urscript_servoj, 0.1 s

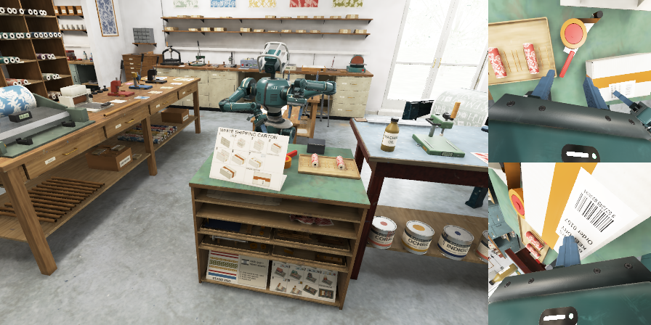R joints 72 8 -79 98 -120 65 113, 435 157 120, 25 56 -79, -33 -72 -61, 0. L joints 133 63 -119 92 -78 87 26, 496 385 287, 26 1 -97, 0 -100 -1, 56. Torso joints 374. Base. Camera 2102 982 786, -77 -46 -44, -52 85 1
servoj([1.2602, 0.1404, -1.3841, 1.7043, -2.1026, 1.1330, 1.9750]) # right
rq_move(255) # right
servoj([2.3239, 1.1004, -2.0685, 1.6131, -1.3612, 1.5148, 0.4511]) # left
rq_move(125) # left
set_torso([0.374])
set_base([0.000, 0.000, 0.0000])

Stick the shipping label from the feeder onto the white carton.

servoj([1.2768, 0.1799, -1.3592, 1.7302, -2.0642, 1.1529, 1.9527]) # right
servoj([2.3248, 1.1004, -2.0682, 1.6144, -1.3613, 1.5155, 0.4524]) # left
set_base([0.000, 0.000, 0.0002])
